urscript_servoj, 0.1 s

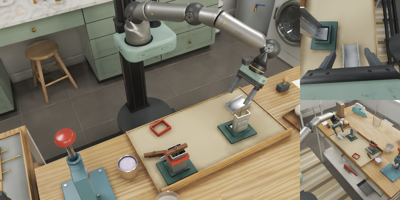R joints -25 71 -6 33 -28 88 -67, 722 162 77, 6 -58 -81, -100 -7 -2, 80. Torso joints 523. Base. Camera 1377 -509 898, -68 28 -68, 43 90 -6
servoj([-0.4392, 1.2337, -0.1078, 0.5681, -0.4866, 1.5441, -1.1720])
rq_move(71)
set_torso([0.523])
set_base([0.000, 0.000, 0.0000])

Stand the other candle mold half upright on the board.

servoj([-0.4356, 1.2458, -0.1040, 0.5515, -0.4830, 1.5518, -1.1789])
